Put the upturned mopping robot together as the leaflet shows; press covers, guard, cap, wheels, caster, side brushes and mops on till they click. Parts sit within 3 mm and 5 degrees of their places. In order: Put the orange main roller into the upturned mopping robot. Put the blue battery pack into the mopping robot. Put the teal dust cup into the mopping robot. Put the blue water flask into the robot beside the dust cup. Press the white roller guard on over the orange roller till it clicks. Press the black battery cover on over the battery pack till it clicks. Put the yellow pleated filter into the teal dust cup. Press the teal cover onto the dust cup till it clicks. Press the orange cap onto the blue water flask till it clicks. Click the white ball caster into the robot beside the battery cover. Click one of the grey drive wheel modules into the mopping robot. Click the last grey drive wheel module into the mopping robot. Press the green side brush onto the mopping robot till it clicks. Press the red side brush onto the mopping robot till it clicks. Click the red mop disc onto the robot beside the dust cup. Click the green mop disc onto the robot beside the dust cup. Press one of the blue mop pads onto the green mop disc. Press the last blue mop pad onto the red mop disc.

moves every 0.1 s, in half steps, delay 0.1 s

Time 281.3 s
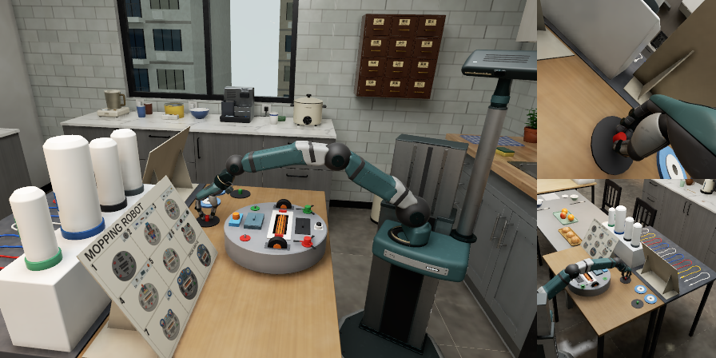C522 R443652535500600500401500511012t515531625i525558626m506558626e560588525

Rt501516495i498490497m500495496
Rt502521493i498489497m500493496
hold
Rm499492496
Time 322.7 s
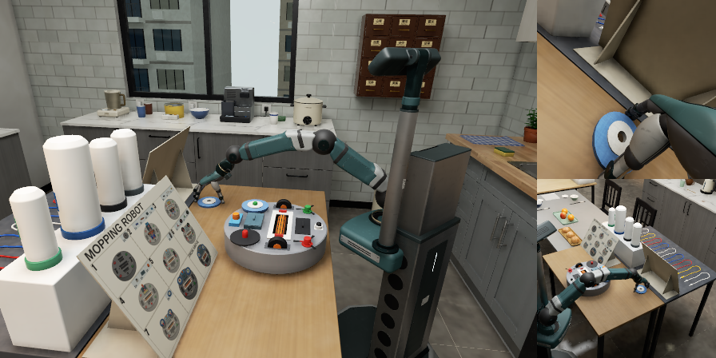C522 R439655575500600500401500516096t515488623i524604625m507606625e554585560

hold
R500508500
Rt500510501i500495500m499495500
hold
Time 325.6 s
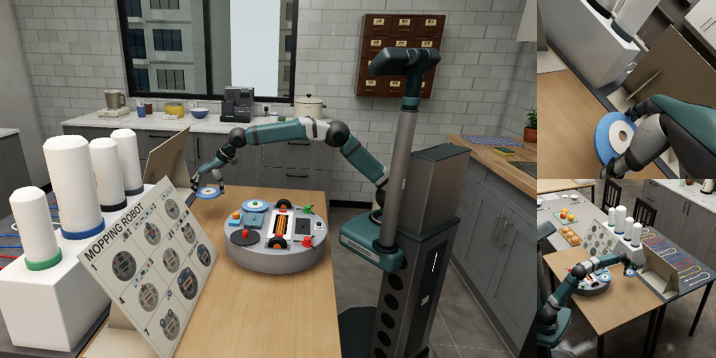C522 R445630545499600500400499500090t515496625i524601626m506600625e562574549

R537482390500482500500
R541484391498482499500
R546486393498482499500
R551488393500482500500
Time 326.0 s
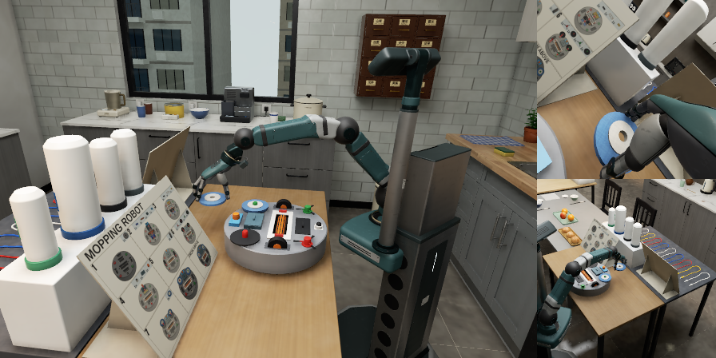C522 R453626520499600500401499485090t515496625i524601626m506600625e568569542

R554490396500482500500
R557494398500482500500
R561494399498482499500
R564494402500482500500
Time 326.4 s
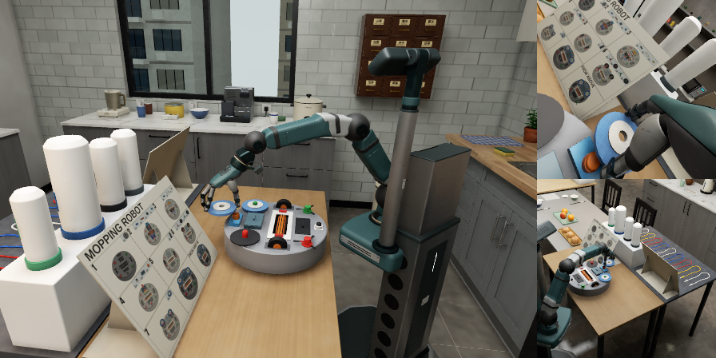C522 R463625502499600500404499473090t515496625i524601626m506600625e576564536

R567496406500480500500
R567500412500482500500
R564500419498484499500
R548502439498488499500
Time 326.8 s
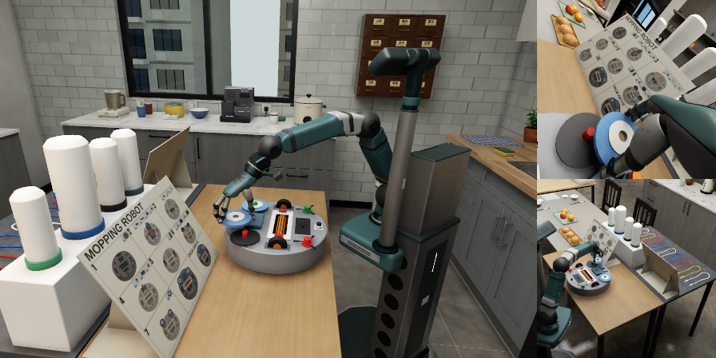C522 R478624481499600500409498459090t515496625i524601626m506600625e583561532

R534506461501492498500
R516510480
R507510492500498500500
R503508499
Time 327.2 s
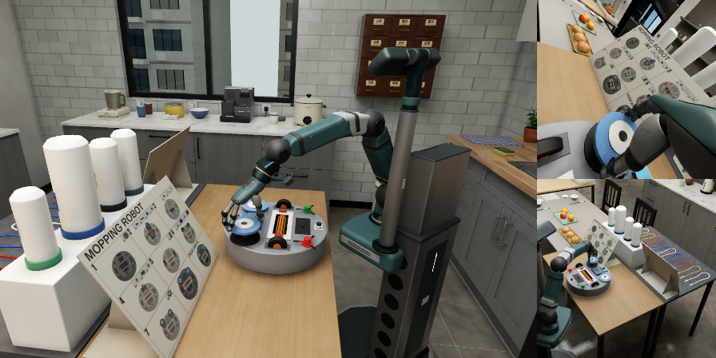C522 R484625474499600500411499455090t515496625i524601626m506600625e586559531

R501504498
hold
R500500500
Rt502526502i498490502
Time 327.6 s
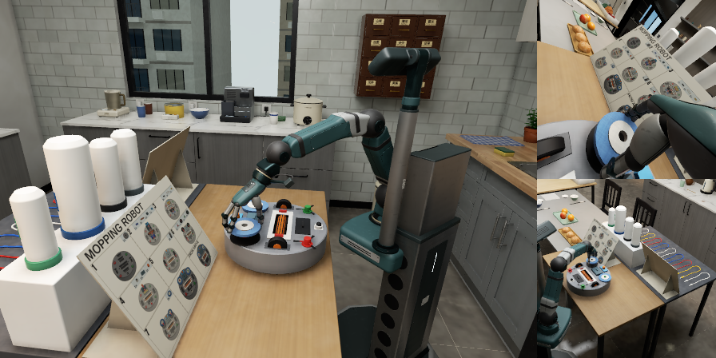C522 R484626474499600499411499454090t515496625i524601626m506600625e586559531

hold
R500500500
hold
hold
R502502501498504499500t501528502i499493502m500489500
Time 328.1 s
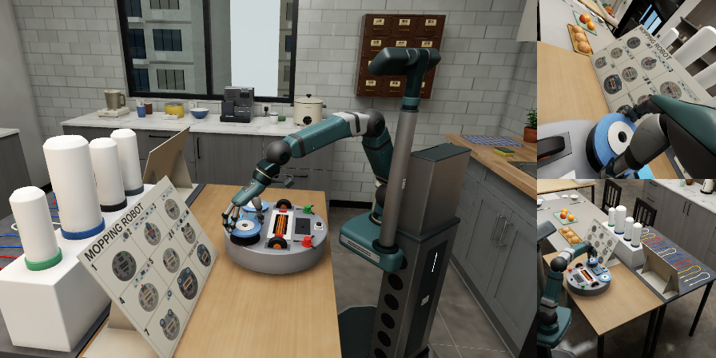C522 R484626474499600499411499454090t516494625i524599626m506599626e586559531

R501504503496506499500
R501506503496506499500
R501508503496506499500
R502508501
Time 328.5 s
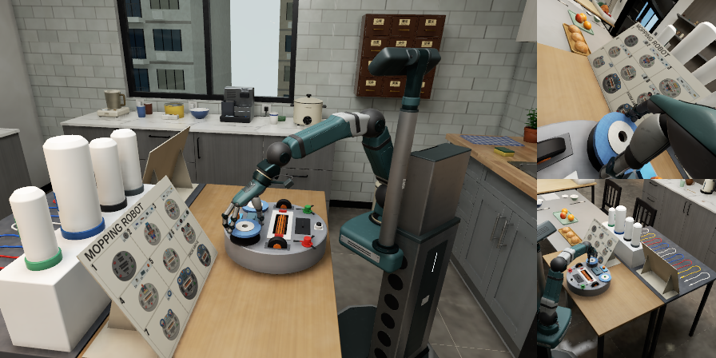C522 R484627474500600497409499458090t516495625i524600626m506600626e586559531

R500508500t500526501i499491502m501487500
R500508500
R500510500
hold
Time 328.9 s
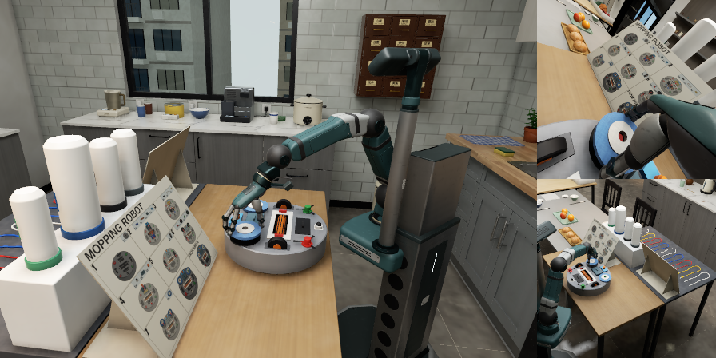C522 R484629474500600496409498459090t516495625i524600626m506600626e586559531

hold
hold
R500508500t500531501i499489503m501485500
R500514500t500532501
R500518500
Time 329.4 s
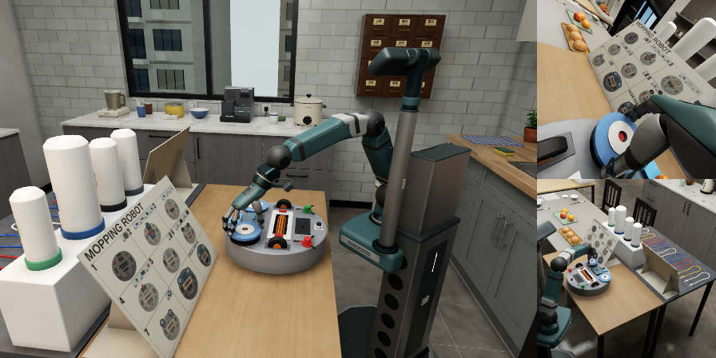C522 R484630474500600496409498459089t515495625i524600626m506600626e586560531

R502520501
R502522501
R500524500
R500530500
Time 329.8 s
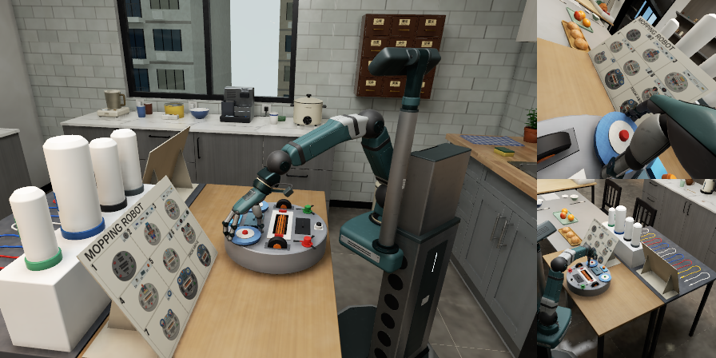C522 R484634474500600496409498459090t515496625i524601626m507600626e585560530

R500538500
Ri499486503m499484500
hold
R499518502
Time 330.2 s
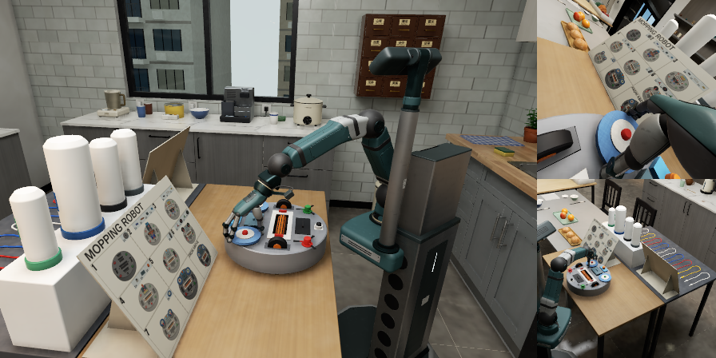C522 R484635474498600495409496459090t516496625i525602626m507600625e585560530

R499506502t500524501i499489502m500488500
R499500502t500508501i500497501m500496500
R499496502t500499500i500501500m500501500
R500494500t500497500i500502500m500503501
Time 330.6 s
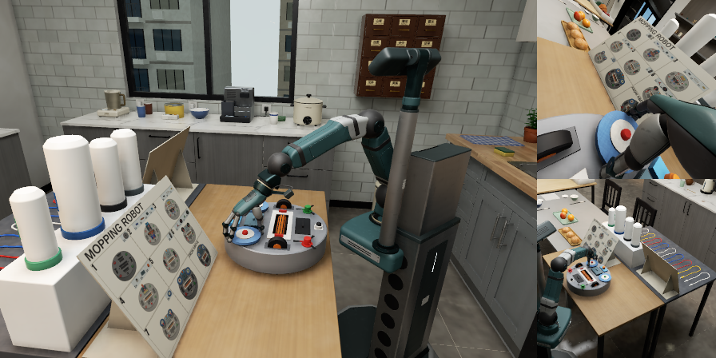C522 R484635474499600496409497459091t516496625i525602625m506601625e585560530

Rt499496500m500503501
hold
hold
Rt500498499m500501499
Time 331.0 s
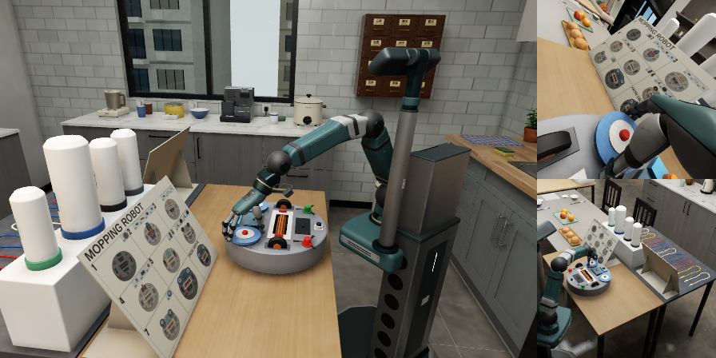C522 R484634474500600496409498459096t516492624i525603625m506604626e585560530

R500494500t500497499i499501500
R500476500
R502454501i499501500m500501500
R505432504
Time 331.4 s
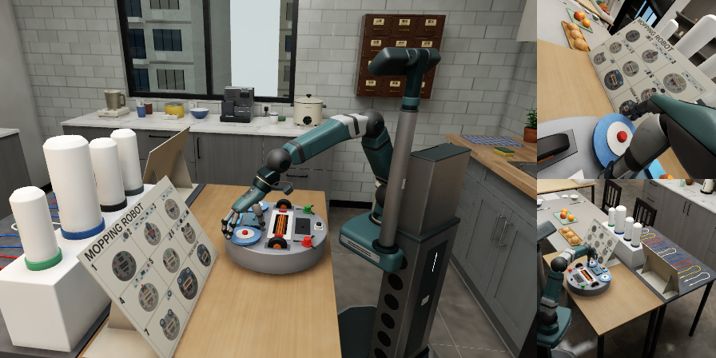C522 R484631474500600496409498459096t516489623i524605625m506605625e586560530

R512418507
R525410514
R541414522502498501500
R559428531503496499500
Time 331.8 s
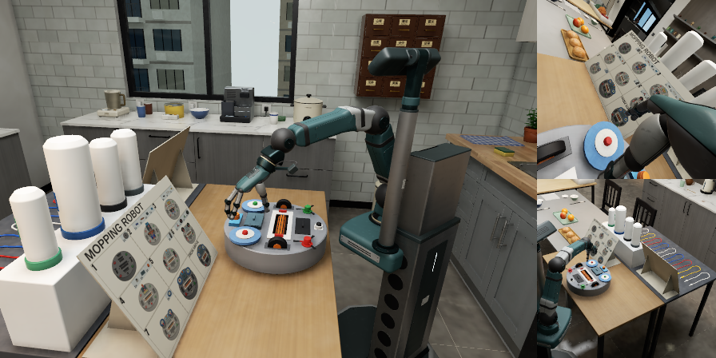C522 R488614476500600496409498459096t516489623i524604625m506606625e590557533

R570448537504496500500
R571468539504496500500
R567482538
R553492529503498499500
